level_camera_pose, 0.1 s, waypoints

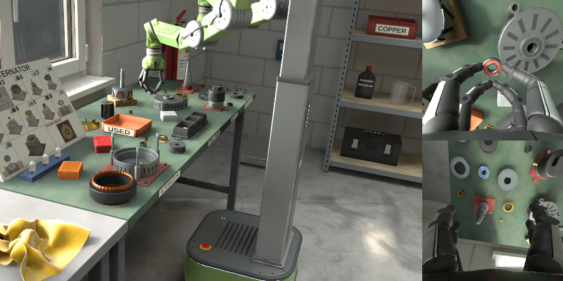R -12 372 2241, 0 100 0, -9 0 -100, 126, tips 18 -74 147, 18 74 147, -18 74 147, -18 -74 147. L -210 525 1928, 0 100 -1, 97 0 25, 30, tips 19 22 147, 18 -24 147, -18 -6 146, -18 6 146. Base. Camera 614, 3 36 93, 100 -8 0
R497593810500600500491500400126t500500500i500500500m500500500r500500500 L447631732500600499597500525030t500500500i500500500m500500500r500500500 B500500500

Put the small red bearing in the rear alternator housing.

L448631732500600500597500526015t500492498i500511497m500509496r500491497 B436609497
